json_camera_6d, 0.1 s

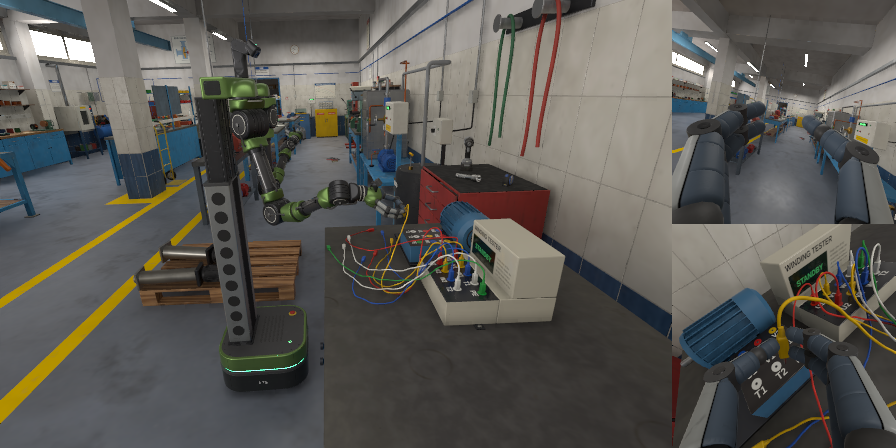R 235 -47 1255, 84 47 -27, -51 54 -67, 7, tips 0 -13 144, 12 10 147, -12 11 146. L -287 -644 2320, -25 -69 68, 97 -20 15, 40, tips 0 29 146, 12 -28 147, -12 -28 146. Base. Camera 1531, -3 -94 -35
{"right": {"position": [0.235, -0.047, 1.255], "rotation": [0.170, -0.700, -0.693, -0.510, 0.539, -0.670], "gripper": 0.007, "thumb": [0.000, -0.013, 0.144], "index": [0.012, 0.010, 0.147], "middle": [-0.012, 0.011, 0.146]}, "left": {"position": [-0.287, -0.644, 2.320], "rotation": [-0.032, -0.693, -0.721, 0.967, -0.204, 0.152], "gripper": 0.040, "thumb": [0.000, 0.029, 0.146], "index": [0.012, -0.028, 0.147], "middle": [-0.012, -0.028, 0.146]}, "base": [0.000, 0.000, 0.000]}

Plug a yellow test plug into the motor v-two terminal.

{"right": {"position": [0.319, -0.039, 1.256], "rotation": [0.050, -0.852, -0.521, -0.458, 0.444, -0.770], "gripper": 0.000, "thumb": [0.000, 0.005, 0.135], "index": [0.012, -0.008, 0.139], "middle": [-0.012, -0.004, 0.139]}, "left": {"position": [-0.287, -0.644, 2.320], "rotation": [-0.032, -0.692, -0.721, 0.967, -0.204, 0.152], "gripper": 0.040, "thumb": [0.000, 0.029, 0.145], "index": [0.012, -0.028, 0.147], "middle": [-0.012, -0.029, 0.146]}, "base": [0.000, 0.000, 0.000]}
